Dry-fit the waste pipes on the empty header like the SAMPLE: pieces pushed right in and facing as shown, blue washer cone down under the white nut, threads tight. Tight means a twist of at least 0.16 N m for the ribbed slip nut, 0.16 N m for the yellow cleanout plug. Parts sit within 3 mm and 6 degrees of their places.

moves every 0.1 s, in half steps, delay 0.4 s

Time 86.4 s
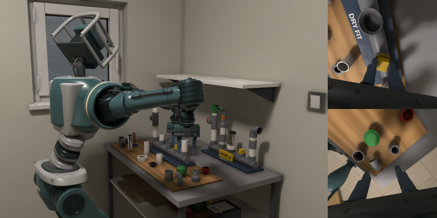C509 R527606580500600500600500498054e525529507 L521619653501600500598499482023e448547669

L500500500501568502500
L500500500501550502500e502496496
L500500500501536502500
L500500500501524502500
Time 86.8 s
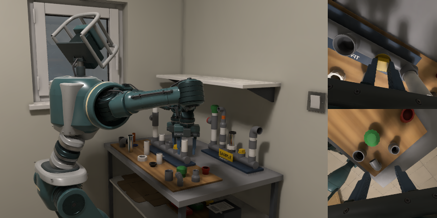C509 R527606580500600500600500498054e525529507 L520619653501600499558499419023e448548669

L500500500501514502500
hold
hold
L500500500500502500512
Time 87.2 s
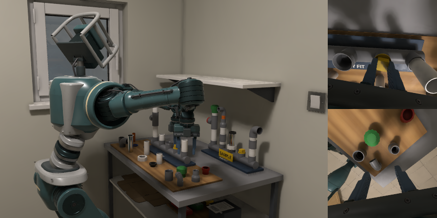C509 R527606580500600500600500498054e525529508 L520619654500600499530499405023e448548669

hold
hold
hold
R497502502 L500496500
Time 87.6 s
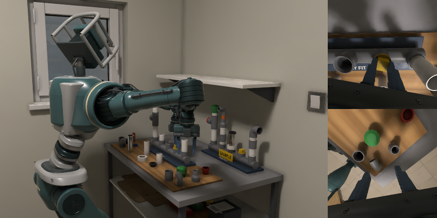C509 R527606580500600500600500498054e525529508 L520619654500600500525500403023e448548669

R480516509 L498472501
R458534517 L497442502500498500500
R435554525 L492412510500496500500
R422566532 L485394517500492500521
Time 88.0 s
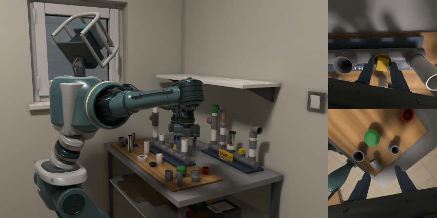C509 R527606580500600500600500498054e525529508 L520619654500600500524500403035e448548669

R433564529 L471392532500488500500
R453552520 L457402547500486500500
R475530510 L441426565498486501500
L428450576499484503500e429466556
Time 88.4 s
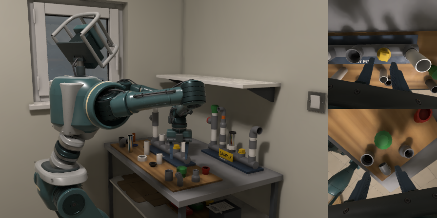C509 R515616585500600500600500498054e528532517 L519602655500600500527500404035e445539672

L421472583501482502500e420476557
L419484587500482500500e417486555
L419490590498480501500
L418492588498480501500
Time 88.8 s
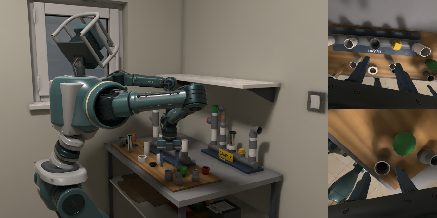C509 R508624588500600500600500498054e530535524 L507586668500600500537500407056e433529683

L418492588501480502500
L418490588501480502500
L418490588500480500500
L419496587500480500500e425504518
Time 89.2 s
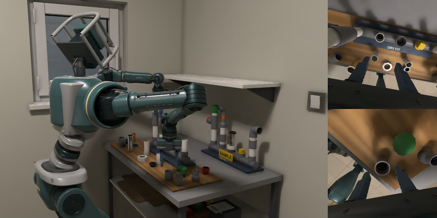C509 R508624588500600501600500498054e530535523 L490583687500600500550499413056e415528694

L423518582500480500500e434510514
L432546574500480500500e442520511
L444578560499482503500
L459598546501482502500
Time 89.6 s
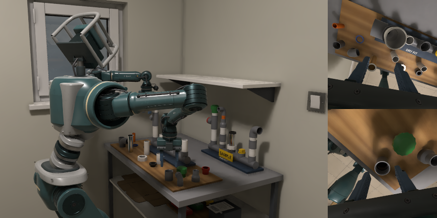C509 R508624588500600501600500498054e530535523 L475581704501600500561500421056e401528699

L473612531501484502500
L480618521500486500500
L487620514500486500500
L493616507502488499500
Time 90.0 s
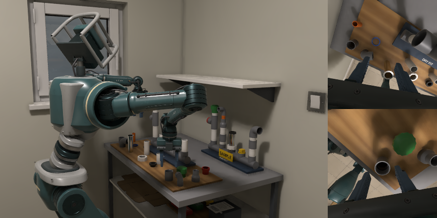C509 R508623588500600501600500498054e530535523 L461596719500600500573500431056e388535701

L497598502502494499500
L498576501502496499500e516524499
L498544501
hold
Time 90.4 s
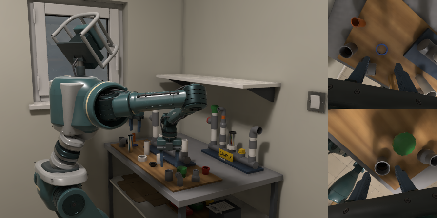C509 R508623588500600500600500498054e530535523 L458621723500600500579500439056e388545702

hold
hold
hold
R500514500
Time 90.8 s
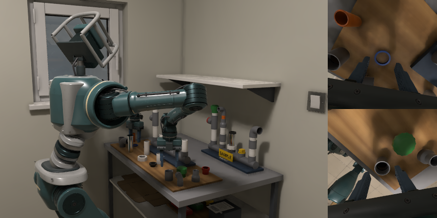C509 R508624588500600500600500498054e530535523 L457632723500600500580500440056e391548702

R500528500
R500540500
R500544500
R500540500e502534503
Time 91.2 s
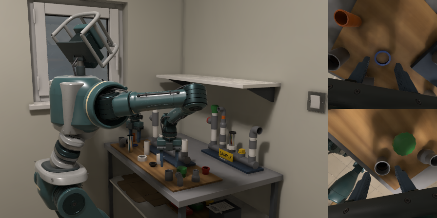C509 R508624588500600501600500498054e530535524 L457632723500600500580500440056e390548702

R500530500e501530502
R500516500e500520500
R500506500
hold
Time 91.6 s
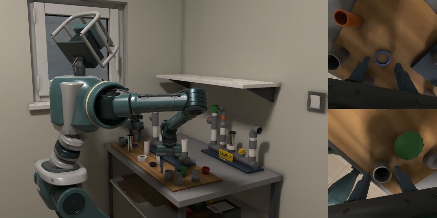C509 R508633588500600500600500498054e530541526 L457632723500600500580500440056e390548702

R500500500500500500460
R500500500500500500460
R500500500500500500460
R500500500500500500460
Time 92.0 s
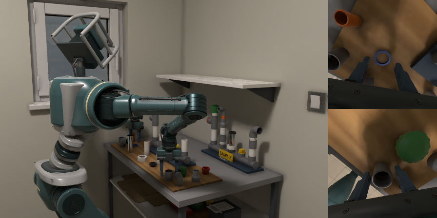C509 R508635588500600501600500498054e531543526 L457632723500600500580500440056e390548702

R500500500500500500461
hold
hold
hold
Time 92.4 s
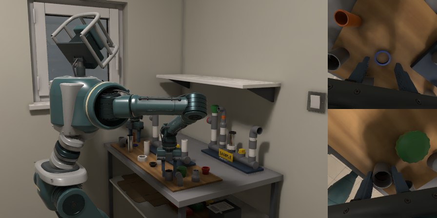C509 R508635588500600501600500498038e531543526 L457631723500600500580500440056e390548702

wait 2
R501474502
R502446506
R508420519
R514406534
R523406555e497454531
R529416574e497456553
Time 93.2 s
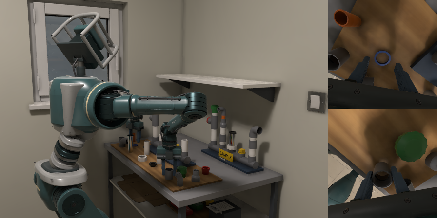C509 R508632588500600501600500498038e530543525 L457632723500600500580500440056e390548702

R537432589
R540446596
R542454600
R543458601
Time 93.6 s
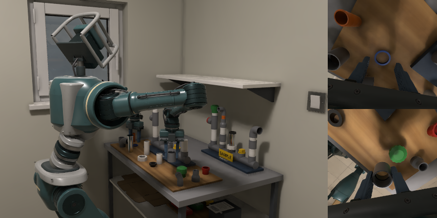C509 R513611599500600500600500498038e530532530 L457631723500600500580500440056e390548702

R543460601
R540466596
R532480578
R523494555
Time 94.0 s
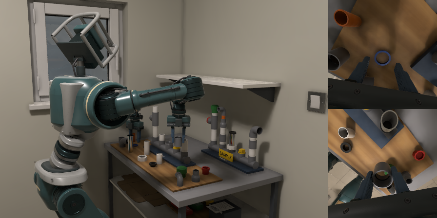C509 R522601620500600500600500498038e528529547 L457632723500600500580500440056e390548702

R515502529
hold
hold
hold
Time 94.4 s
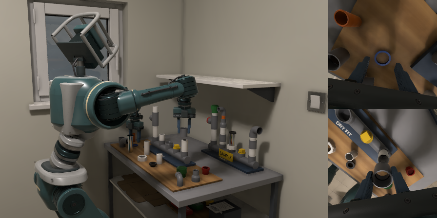C509 R528596637500600500600500498038e524530562 L457632723500600500580500440056e390548702

hold
R500514500501500502500
R500528500503500501500
R501538497
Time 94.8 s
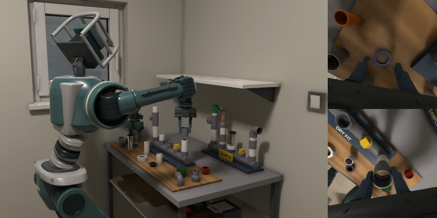C509 R529596638500600500600500498038e523531563 L457631723500600500580500440056e390548702

R500540500
R500536500
R500530500e499508506
R500516500
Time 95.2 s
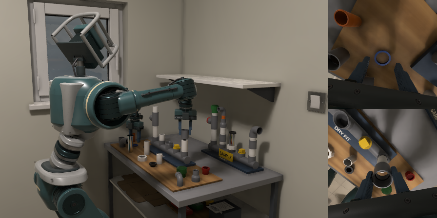C509 R529601638500600501600500498038e524533563 L457632723500600500580500440056e390548702

hold
hold
R500504500500500500512
hold
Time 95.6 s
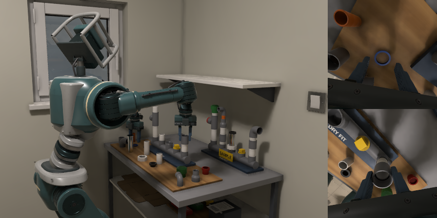C509 R529607638500600501600500498038e524535564 L457632723500600500580500440056e390548702

hold
hold
R500494500 L500502500
R500474500 L501514502
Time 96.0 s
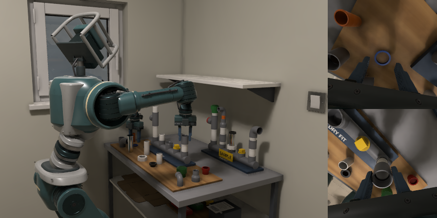C509 R529607638500600501600500498044e524535564 L457632723500600500580500440056e390548702

R501450497 L502526503
R498432482 L501532502
R493434461498500501497 L501528502500500500460
R488482433 L500516500500500500460
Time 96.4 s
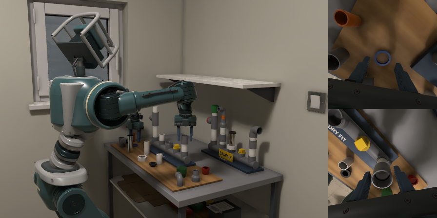C509 R529606638500600501600500498050e524535564 L457632723500600500580500440056e390548702

R484540414 L500506500500500500460
R485584418497500499500 L500502500500500500460
R489596437 L500502500500500500490
R492588464 L500502500500500500490
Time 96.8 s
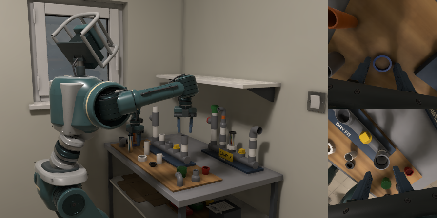C509 R528595630500600501600500498047e526528555 L458638723500600500580500440042e393551701

R498566482e503522498 L500502500500500500490
R498538494e501510504
hold
hold
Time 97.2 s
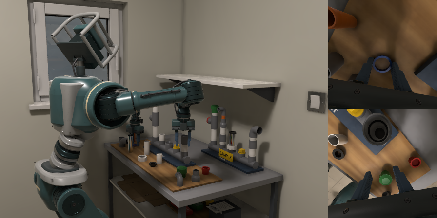C509 R525612617500600500600500498047e529535544 L458638723500600500580500440040e393552701

hold
hold
hold
L500470500
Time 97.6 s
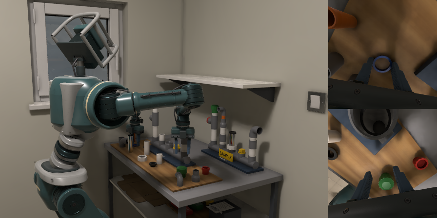C509 R525617616500600500600500498047e530536545 L458638723500600500580500440040e393551701

L502438499
L504404495
L502388489
L504378481498498501500e480444499
L506380469498496501500
L510392447498496501500
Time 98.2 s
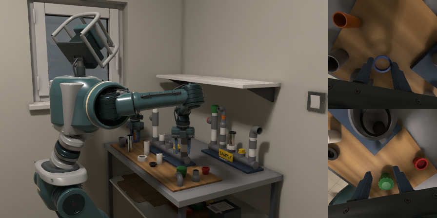C509 R525617616500600500600500498047e529536545 L458627723500600500580500440040e389547702

L513414423500496500500
L518454403500496500500
L526492390498496501500
L544518387498496501500
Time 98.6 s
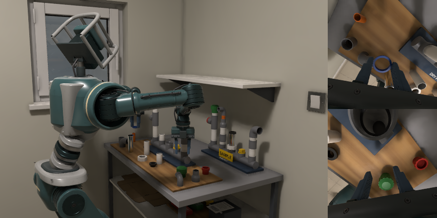C509 R525617616500600500600500498047e530536545 L459602716501600500581500442040e385536702

L559528396500496500500e573496493
L581530413500496500500e595498486
L599528432499496498500e608504477
L611526450499496498500
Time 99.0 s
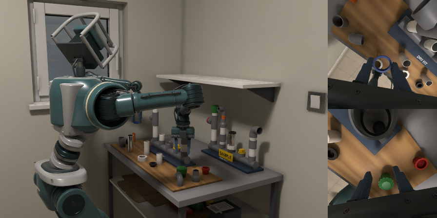C509 R525617616500600500600500498047e529536545 L465597694500600500583500444040e390534701

L616524464500496500500
L616526471502496499500
L614528475
L590528482
